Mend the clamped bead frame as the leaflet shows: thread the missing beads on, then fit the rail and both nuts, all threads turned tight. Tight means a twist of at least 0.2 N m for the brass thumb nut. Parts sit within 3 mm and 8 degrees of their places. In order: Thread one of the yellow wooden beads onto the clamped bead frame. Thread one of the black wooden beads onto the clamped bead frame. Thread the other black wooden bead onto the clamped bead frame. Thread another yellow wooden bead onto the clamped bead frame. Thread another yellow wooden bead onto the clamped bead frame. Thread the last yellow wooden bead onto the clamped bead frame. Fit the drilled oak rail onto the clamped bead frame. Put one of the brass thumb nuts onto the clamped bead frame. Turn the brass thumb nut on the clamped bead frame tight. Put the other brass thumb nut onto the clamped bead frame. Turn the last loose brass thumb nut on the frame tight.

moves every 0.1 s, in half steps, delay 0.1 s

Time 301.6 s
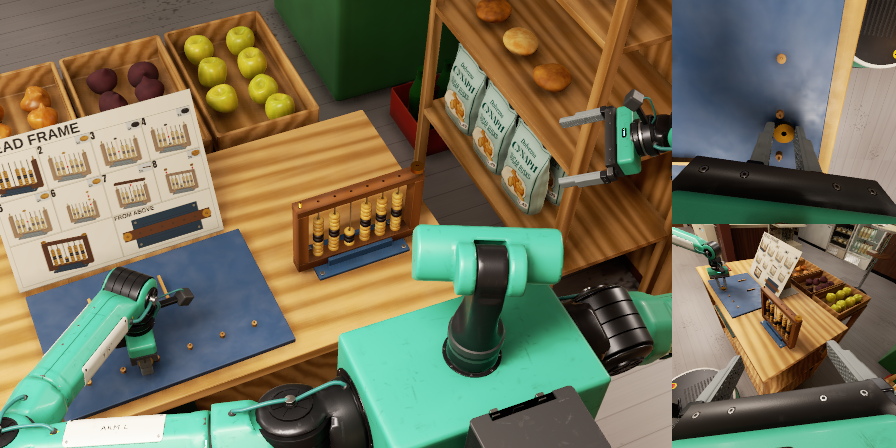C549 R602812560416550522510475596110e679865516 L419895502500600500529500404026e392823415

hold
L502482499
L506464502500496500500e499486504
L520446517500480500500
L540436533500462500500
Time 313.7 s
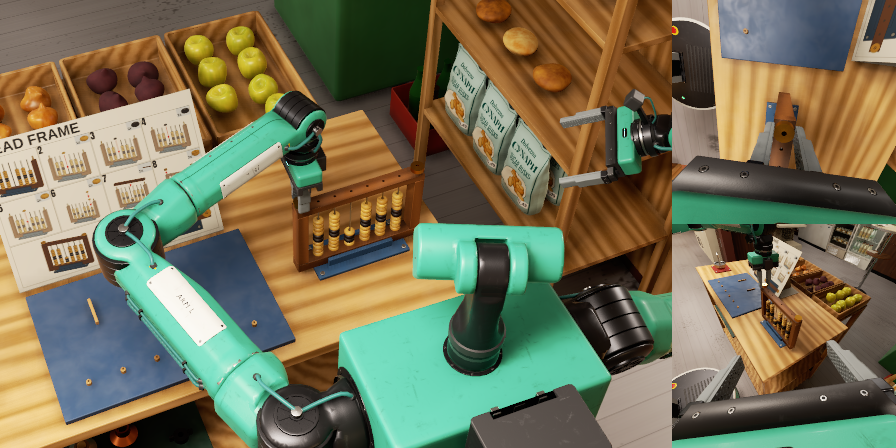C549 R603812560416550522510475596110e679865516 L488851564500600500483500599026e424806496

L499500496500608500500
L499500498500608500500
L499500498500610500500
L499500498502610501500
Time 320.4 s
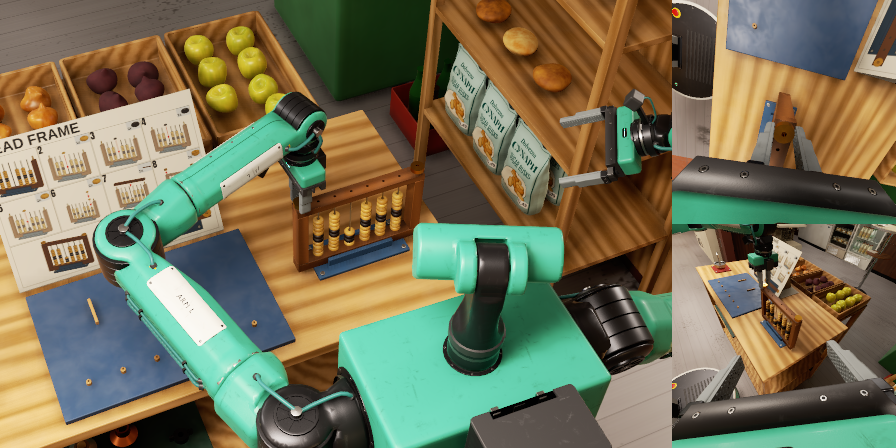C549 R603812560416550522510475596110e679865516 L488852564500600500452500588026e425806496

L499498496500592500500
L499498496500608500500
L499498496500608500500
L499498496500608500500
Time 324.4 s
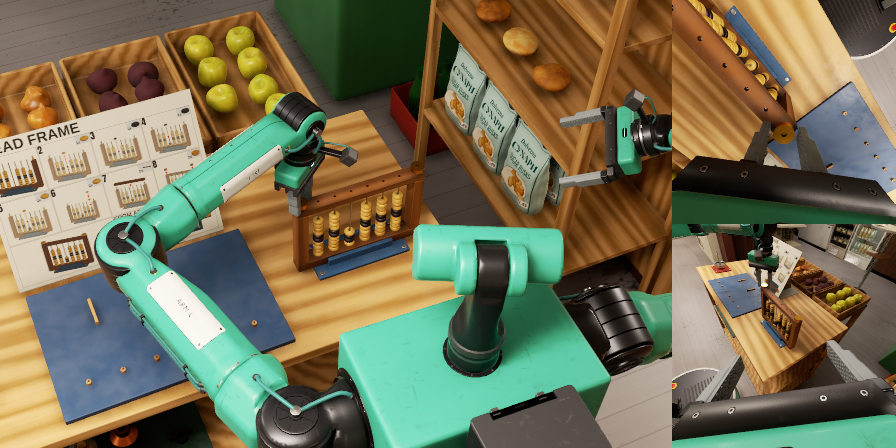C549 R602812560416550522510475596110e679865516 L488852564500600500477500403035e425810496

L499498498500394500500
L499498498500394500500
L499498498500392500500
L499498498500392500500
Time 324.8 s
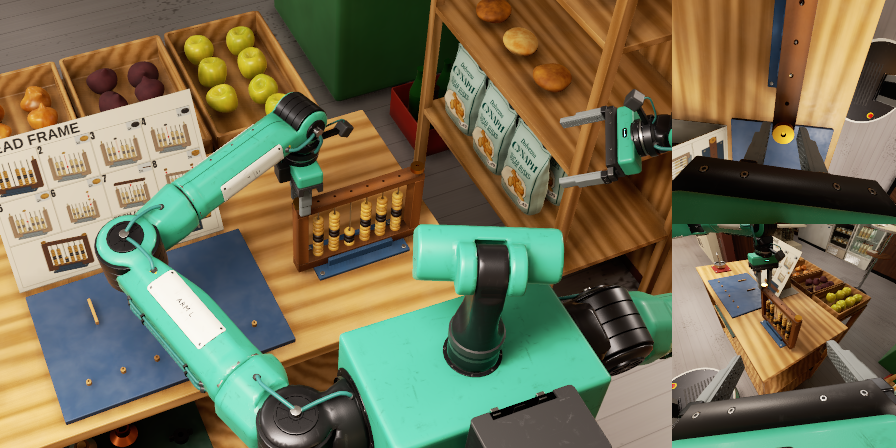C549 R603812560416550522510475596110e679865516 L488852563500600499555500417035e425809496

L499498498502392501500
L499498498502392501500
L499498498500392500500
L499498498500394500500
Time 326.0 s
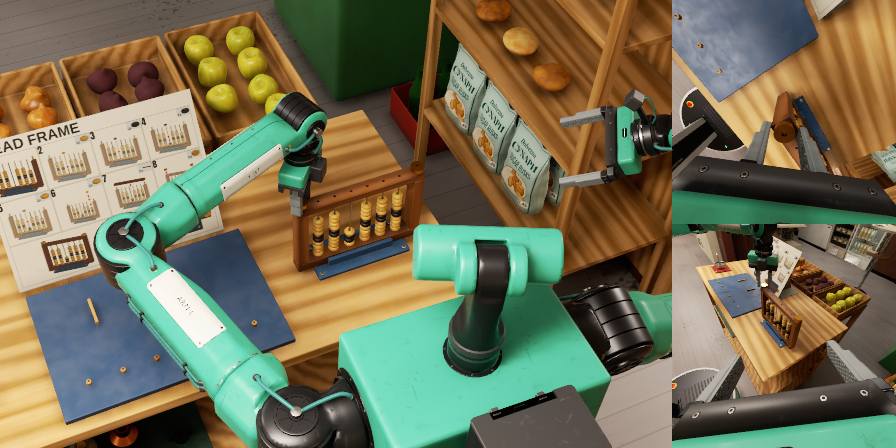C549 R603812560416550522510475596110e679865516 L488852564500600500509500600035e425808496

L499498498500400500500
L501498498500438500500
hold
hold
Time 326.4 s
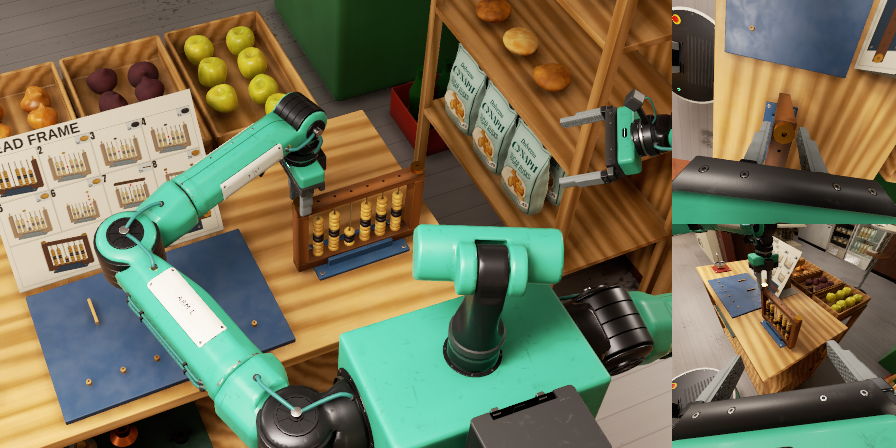C549 R603812560416550522510475596110e679865516 L488852564500600500452500588035e425807496

L499498498500500500465
hold
hold
L499498496
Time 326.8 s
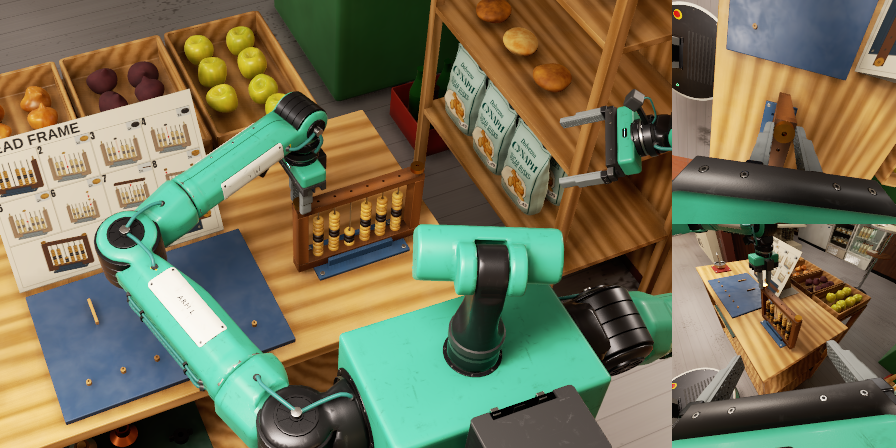C549 R603812560416550522510475596110e679865516 L488852564500600499452500588026e425807496

hold
hold
L499498496502546499500e501498502
L499498496502592499500
L499498496500606500500
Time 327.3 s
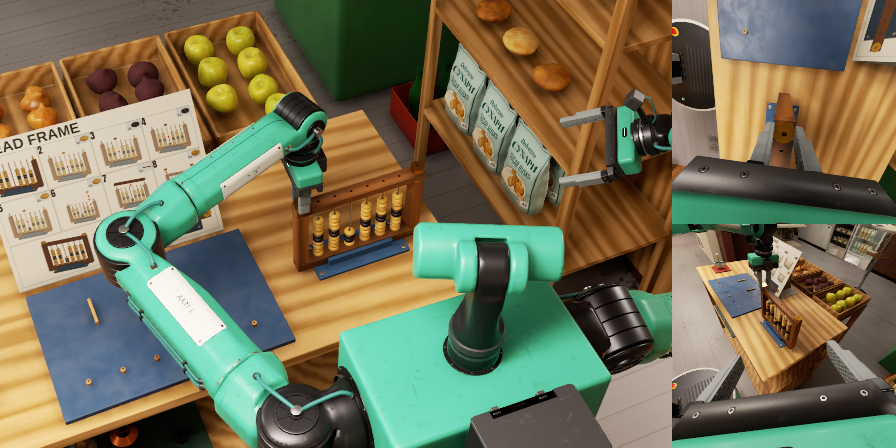C549 R603812560416550522510475596110e679865515 L488852564500600500484500599026e424807496

L499498498500606500500
L499498498500608500500
L499498498500608500500
L499500498500608500500
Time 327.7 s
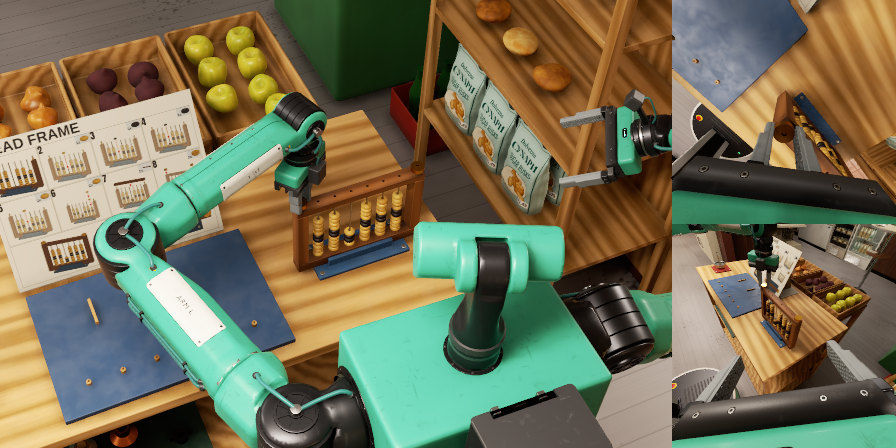C549 R603812560416550522510475596110e679865515 L488852563500600500561500579026e425808496

L499500498500608500500
L499500498500608500500
L499500498500608500500
L501500498500608500500
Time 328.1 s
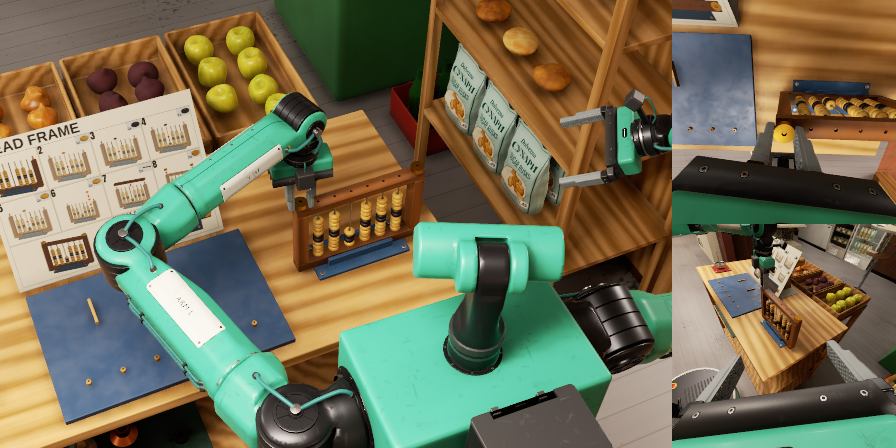C549 R603812560416550522510475596110e679865515 L488852563500600500600500508026e425809496

L501500498500606500500
L501500498501606498500
L501500498501608498500
L501500498501608498500
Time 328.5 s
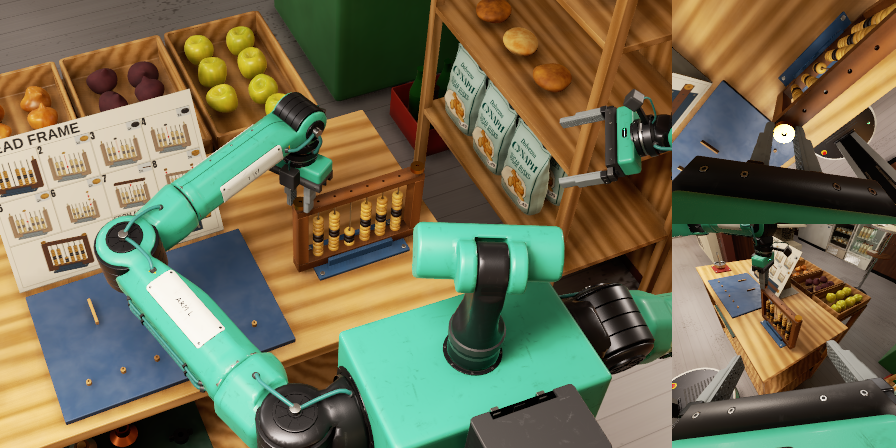C549 R602812560416550522510475596110e679865515 L488852563500600500574500433026e425810496

L501500498501608498500
L502500499501608498500
L503500497500608500500
L503500497500608500500
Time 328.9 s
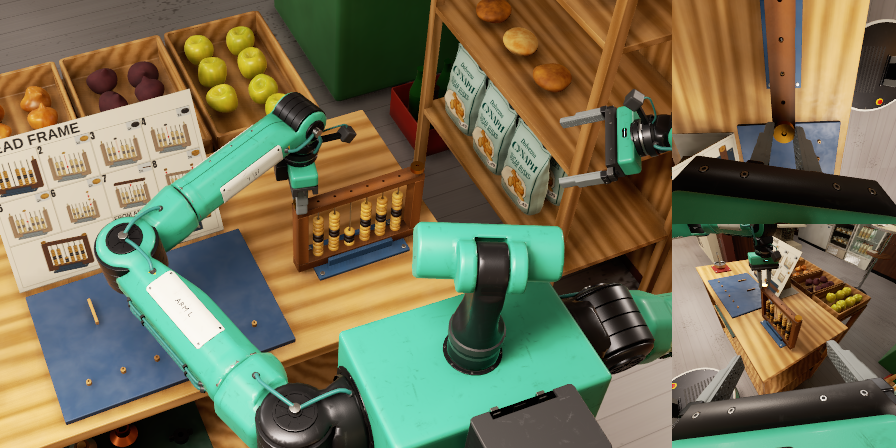C549 R602812560416550522510475596110e679865515 L488852564499600500501500400026e425811497

L503500497501608498500
L501500496501608498500
L501500496500608500500
L501500496500608500500
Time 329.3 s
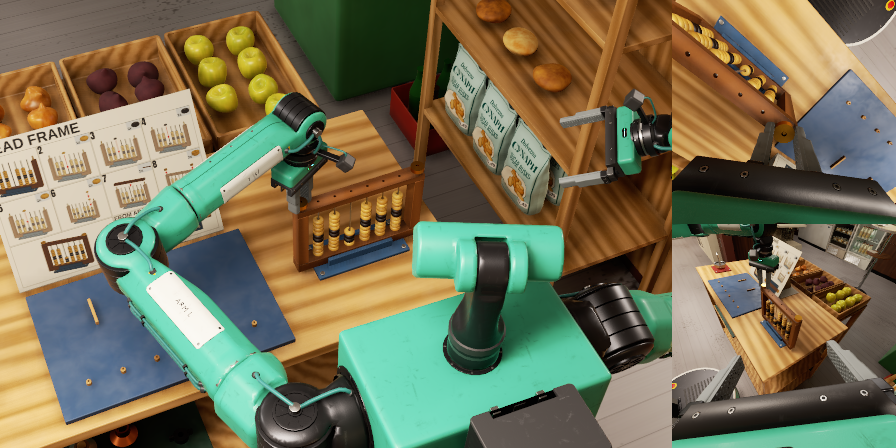C549 R603812560416550522510475596110e679865515 L488852564500600500428500431026e425811497

L501500496500608500500
L501500496498608499500
L502500494498608499500
L502500494500608500500
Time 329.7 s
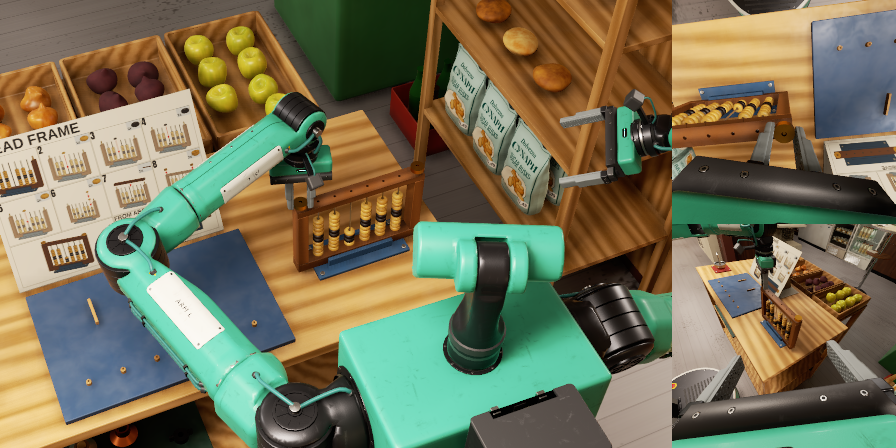C549 R603812560416550522510475596110e679865515 L488852564500600500400500506026e425812497

L501500496500600500510
L499500496500562500509
hold
hold
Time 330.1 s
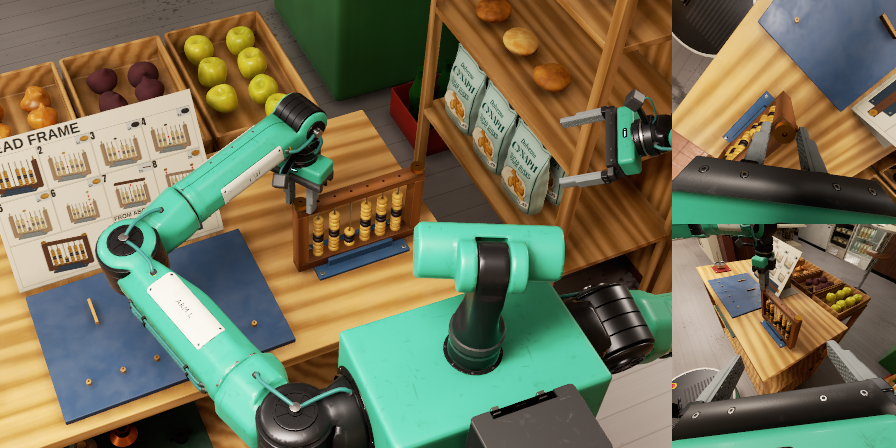C549 R603812560416550522510475596110e679865515 L488853564500600500415500552035e425812497

L499498498500492500500
L499498498500456500500
L499498496500416500500e503492503
L499498496500398500500
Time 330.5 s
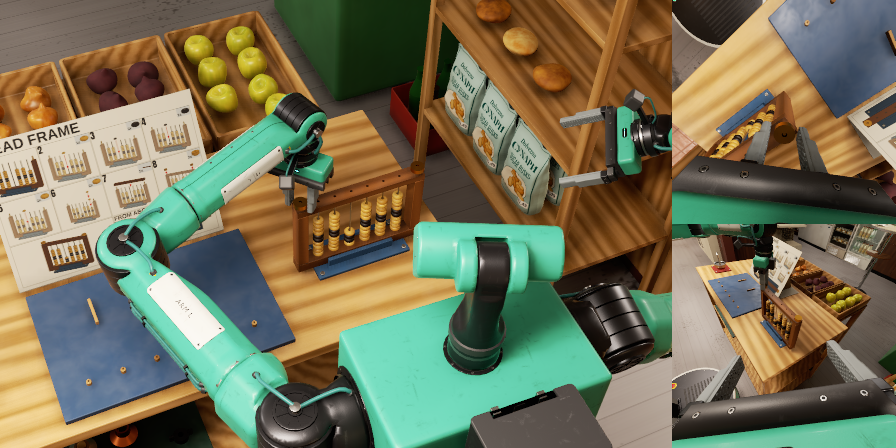C549 R603812560416550522510475596110e679865515 L488853564500600500402500521035e425811497

L499498498500394500500
L499498498500394500500
L499498498500396500500
L499498498502396501500
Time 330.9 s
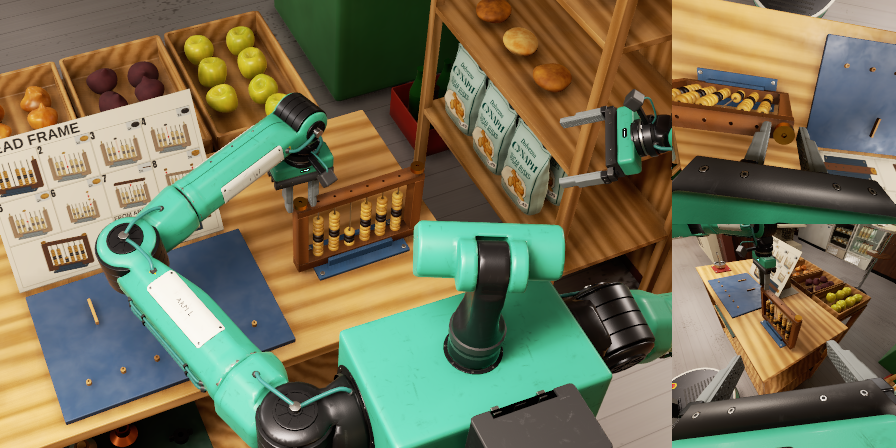C549 R603812560416550522510475596110e679865515 L488853563500600499417499444035e425811497

L499498498502394501500
L499496498501394498500
L499498498501394498500
L499498498500396500500
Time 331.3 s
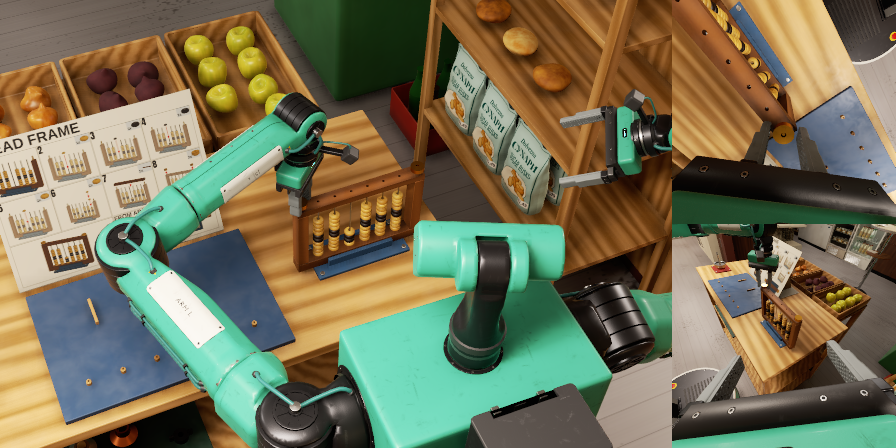C549 R603812560416550522510475596110e679865515 L488853564500600500483500401035e425811497

L501498498500396500500e502490501
L501498498500394500500
L499498498500394500500
L499496498500396500500
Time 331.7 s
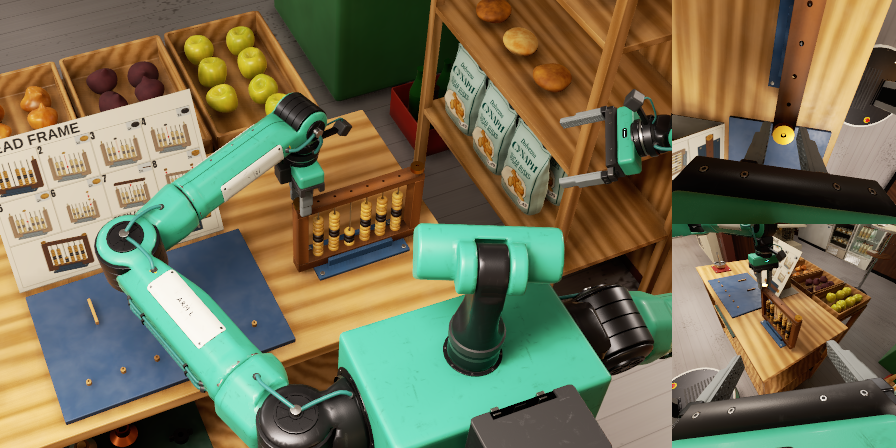C549 R603812560416550522510475596110e679865516 L488852564500600500559500419035e425809497

L499498496500396500500
L499498496500394500500
L499498498500394500500
L499498498502394501500
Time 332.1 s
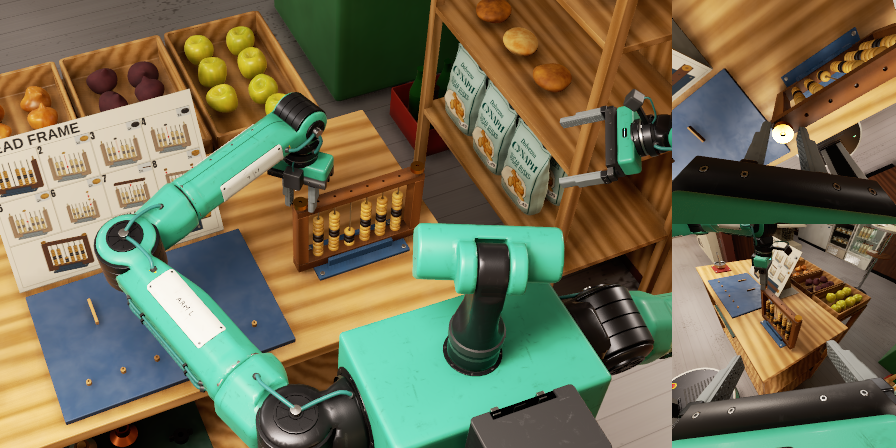C549 R603812560416550522510475596110e679865516 L488852564500600500599500487035e425809496

L499498498500396500500
L499498498500396500500
L499498498500394500500
L499498498500394500500
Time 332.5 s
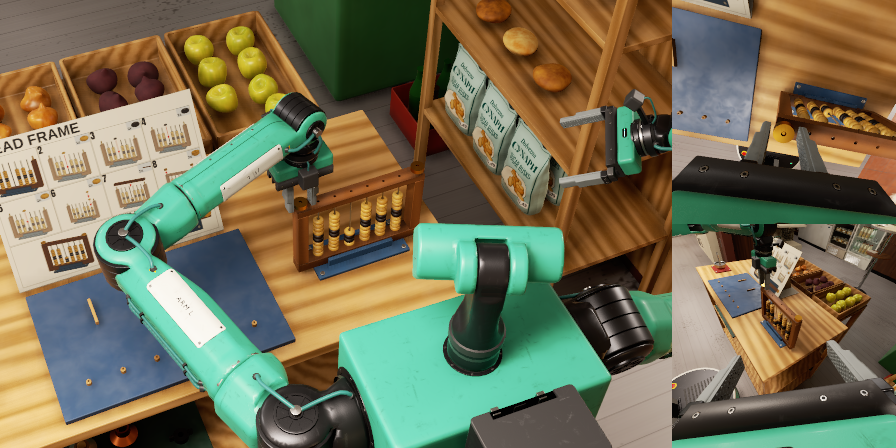C549 R603812560416550522510475596110e679865516 L488852564500600500578500562035e425808496

L499498498500396500500
L499498498500396500500
L499498498500402500500
L499500498500438500500
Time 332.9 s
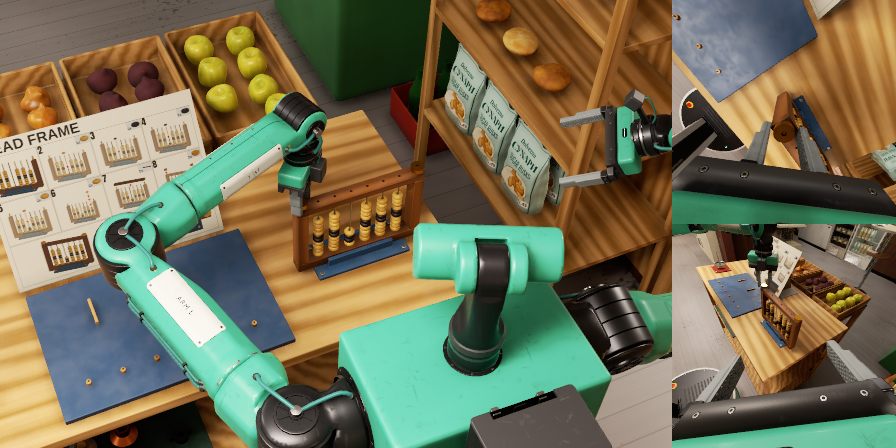C549 R603812560416550522510475596110e679865516 L488852564500600500511500599035e425808496

hold
hold
L499498496500500500465
hold
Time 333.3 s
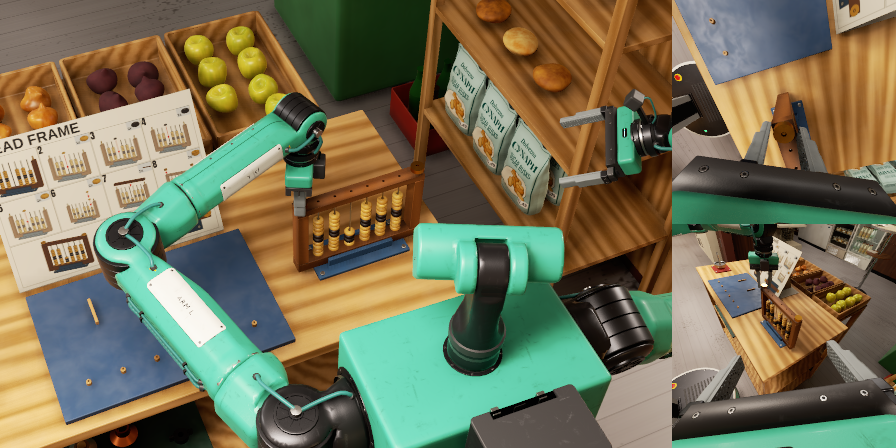C549 R603812560416550522510475596110e679865516 L488852564500600500502500600034e425808496

hold
hold
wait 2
L499498498500544500500
L499498498500586500500
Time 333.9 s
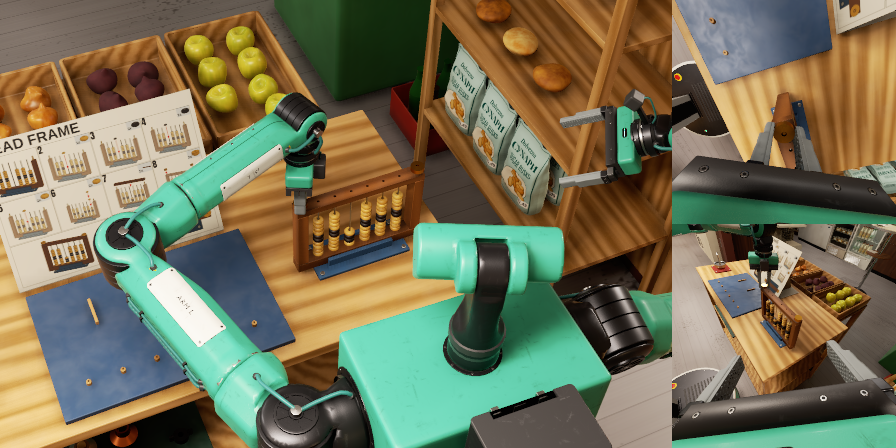C549 R603812560416550522510475596110e679865516 L488852564500600500515500599026e425808496

L499498498500598500500
L499498498500600500500
L499498498500600500500
L499498498500600500500
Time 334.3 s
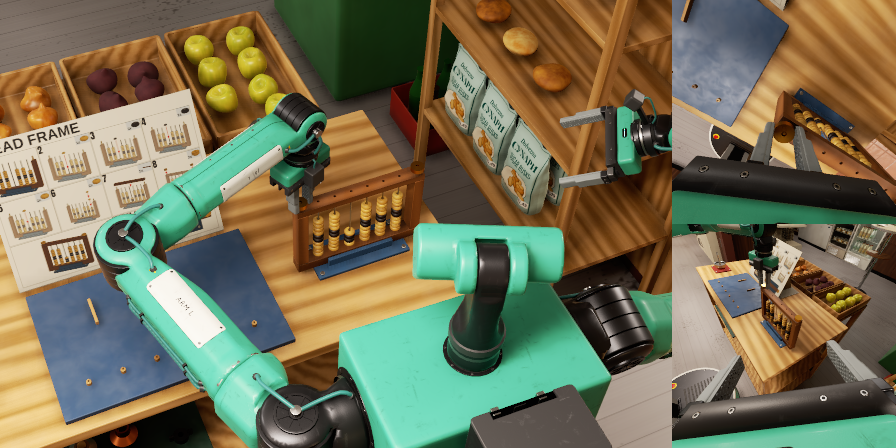C549 R602812560416550522510475596110e679865516 L488852564500600500579500561026e425809496

L499498498500600500500
L501498498500600500500
L501496498500600500500e503498503
L501496498500602500500
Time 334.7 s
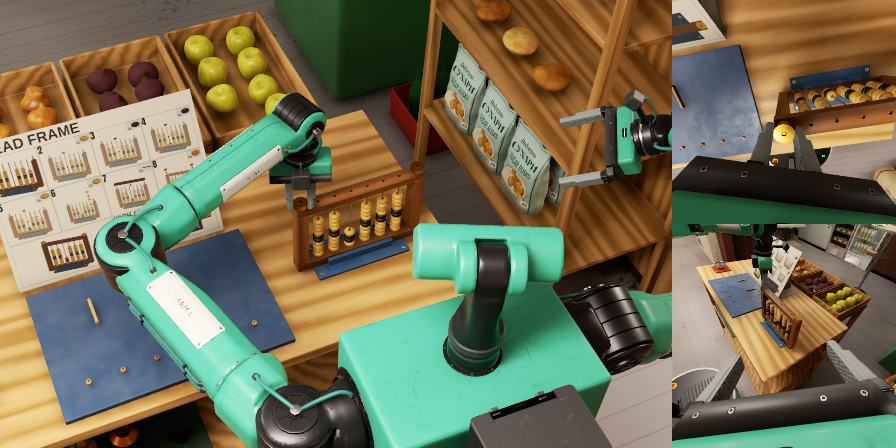C549 R602812560416550522510475596110e679865516 L488852563500600500599500489026e425809496

L501496498500602500500
L501496498500600500500
L501496498501600498500
L501496498501600498500
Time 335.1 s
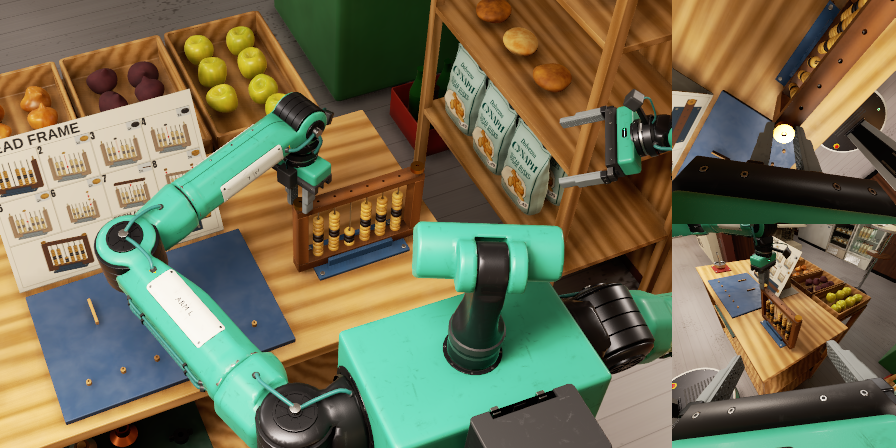C549 R602812560416550522510475596110e679865515 L488853564500600499564500423026e425810497

L501496498501600498500
L501496496501600498500
L501496496501600498500
L501496496500602500500
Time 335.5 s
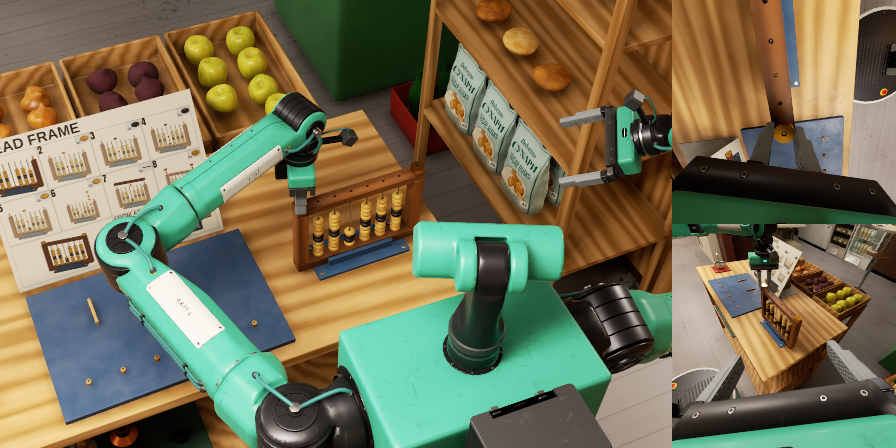C549 R602812560416550522510475596110e679865515 L488853564500600500493500400026e425811497

L501496496500602500500
L501496496501600498500
L501496496501600498500
L501496496500600500500
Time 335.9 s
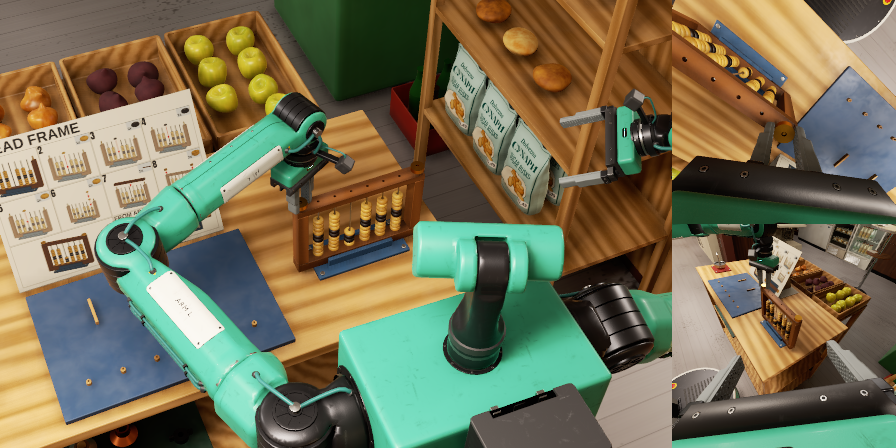C549 R603812560416550522510475596110e679865515 L488853564500600500425500433026e425811497

L501496496500602500500
L501496498500602500500
L501496498500602500500
L501498498500594500500
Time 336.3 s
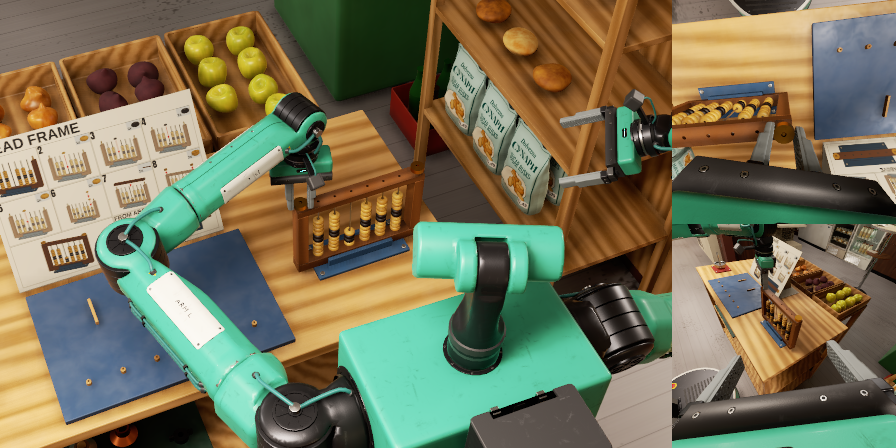C549 R602812560416550522510475596110e679865515 L488852564500600500400500504027e425812497

L501498498500560500500
hold
hold
hold
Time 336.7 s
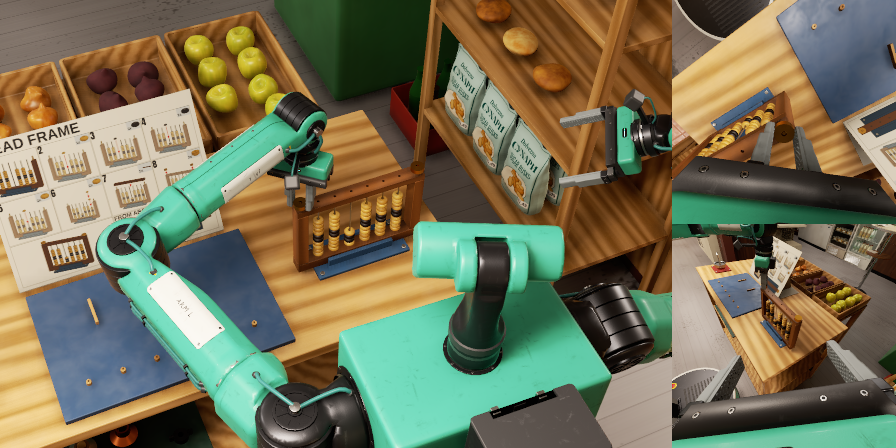C549 R602812560416550522510475596110e679865515 L488852564499600500404500529025e425812497

L499498496501502498511
hold
L499498496500500500500
hold
L499492498
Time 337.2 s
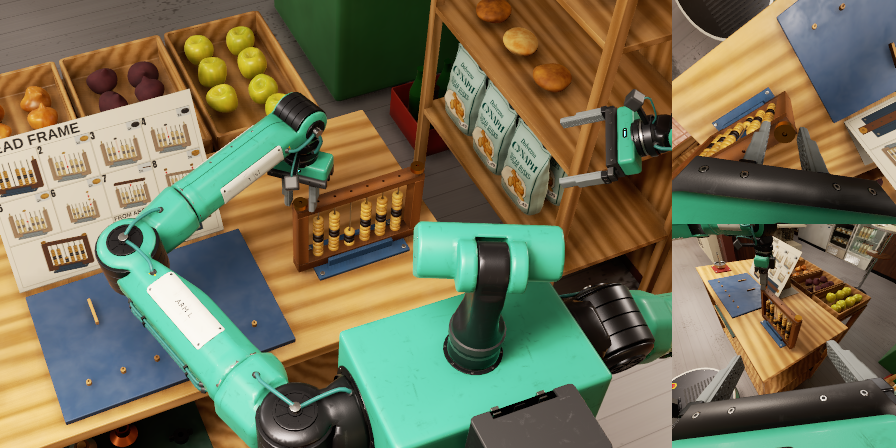C549 R603812560416550522510475596110e679865515 L488852563500600500404500530036e425812497

L499478498
L499456496500500500512
L499434491
L499424475500500500528e497442491
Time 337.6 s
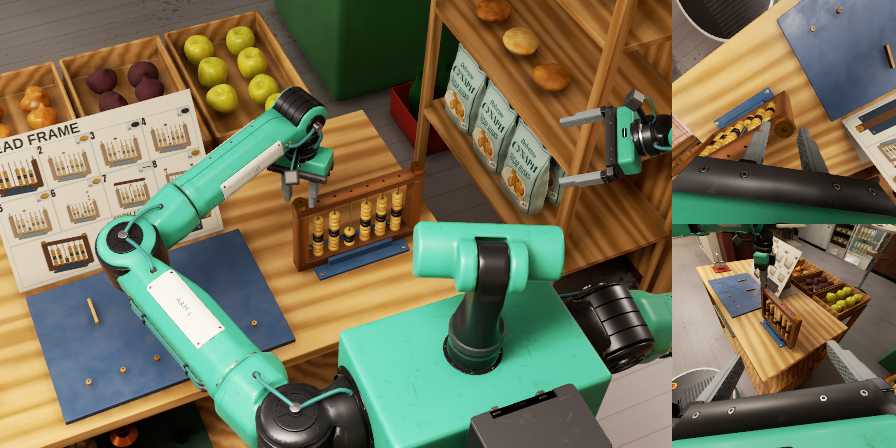C549 R602812560416550522510475596110e679865515 L488846563500600500404500530049e425807497

L501422454e485428474
L500426439500500500532e482444471
L500432433e481446467
L501444444500500500515e485446468
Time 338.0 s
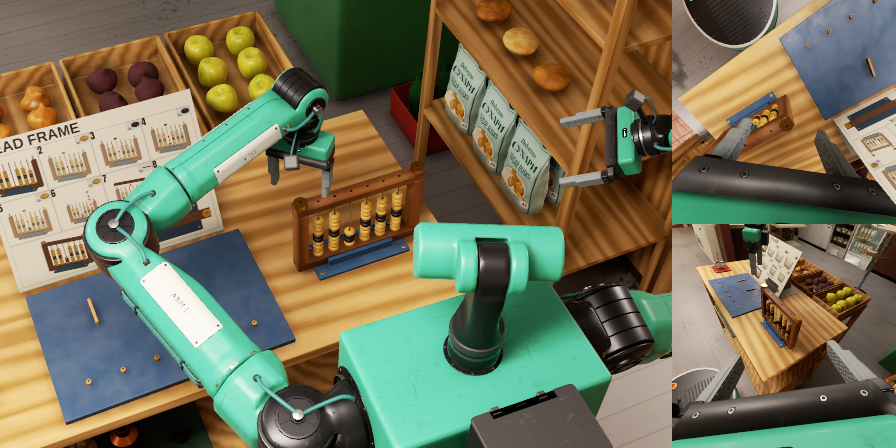C549 R603812560416550522510475596110e679865516 L488829553500600500405500530102e421793490

L500462460e492464479
L501480477
L499492491
hold
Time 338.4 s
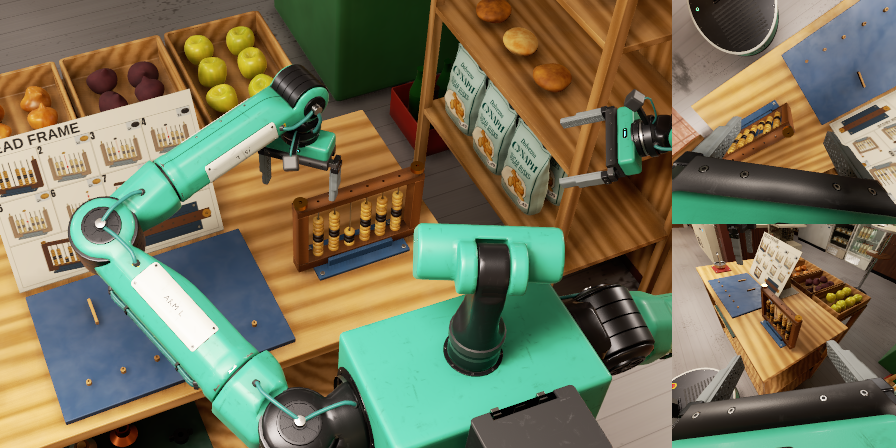C549 R603812560416550522510475596110e679865516 L489822546499600500405499530110e420788487

hold
L499498496
hold
hold
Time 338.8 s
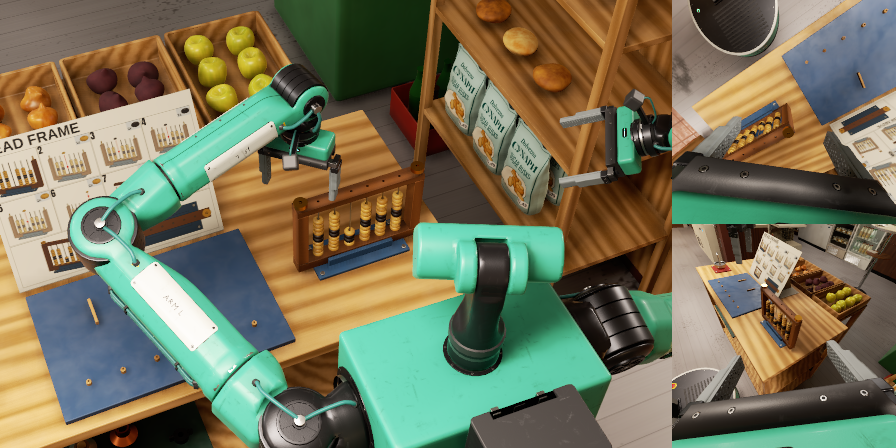C549 R603812560416550522510475596110e679865516 L488822546500600500405500530110e420788487

hold
hold
hold
hold
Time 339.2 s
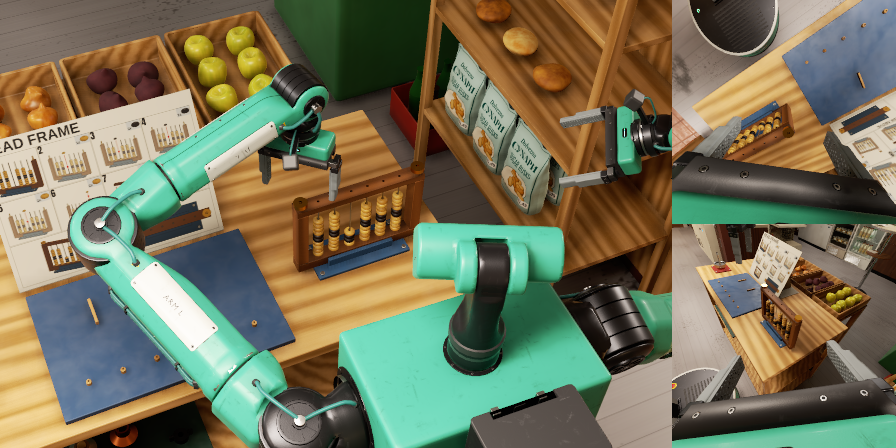C549 R603812560416550522510475596110e679865516 L488822546499600500405500530110e420788487

hold
hold
hold
hold
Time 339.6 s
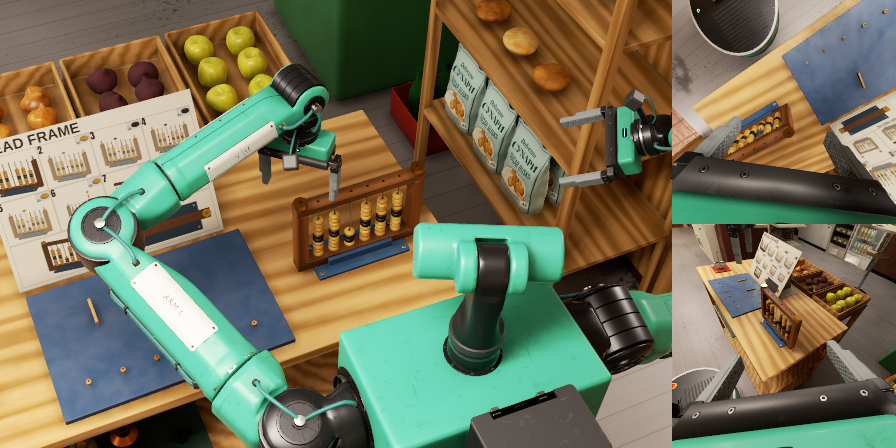C549 R603812560416550522510475596110e679865516 L488822546499600500405500530110e420788487

done
